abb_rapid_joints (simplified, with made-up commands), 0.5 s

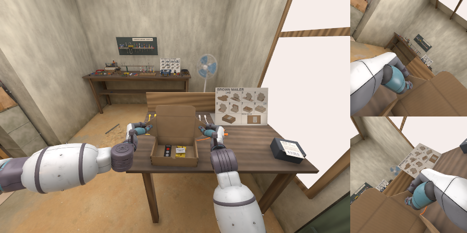R joints 37 5 -8 121 -11 -50 96, 790 -151 996, 80 55 -22, 57 -82 2, 0, tips 21 51 152, 29 68 154, 6 70 155. L joints 97 55 -94 119 164 62 0, 803 149 997, 74 -63 -23, -65 -76 -2, 0, tips 20 -49 153, 27 -65 155, 6 -68 154. Torso joints 436. Base. Head 0 31. Camera 226 0 1413, 85 0 -52, 0 -100 0
T_ROB_R: MoveAbsJ [36.5,5.2,-7.5,120.7,-11.1,-50.3,96.5], v10, fine, tool0;
T_ROB_R: g_MoveTo 0.0;
T_ROB_R: Set_thumb [21.0,50.9,152.3];
T_ROB_R: Set_index [29.1,67.7,154.3];
T_ROB_R: Set_middle [6.5,70.0,155.2];
T_ROB_L: MoveAbsJ [96.9,55.0,-93.7,118.7,164.3,62.3,-0.5], v10, fine, tool0;
T_ROB_L: g_MoveTo 0.0;
T_ROB_L: Set_thumb [20.3,-48.6,152.6];
T_ROB_L: Set_index [27.0,-65.2,155.0];
T_ROB_L: Set_middle [5.6,-67.7,154.4];
Set_torso [436.1];
Set_base [0.0,0.0,0.0];
Set_head [0.0,31.5];

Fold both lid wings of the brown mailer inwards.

T_ROB_R: MoveAbsJ [36.1,2.8,-9.7,121.0,-21.4,-52.5,102.9], v20, fine, tool0;
T_ROB_R: g_MoveTo 0.2;
T_ROB_R: Set_thumb [24.8,72.6,143.5];
T_ROB_R: Set_index [28.9,51.4,147.4];
T_ROB_R: Set_middle [6.9,58.0,149.4];
T_ROB_L: MoveAbsJ [83.3,52.3,-78.1,119.5,163.6,68.5,-8.8], v150, fine, tool0;
T_ROB_L: Set_thumb [24.4,-72.0,143.0];
T_ROB_L: Set_index [28.8,-46.5,147.0];
T_ROB_L: Set_middle [6.6,-59.6,150.6];
Set_base [0.1,0.0,0.0];
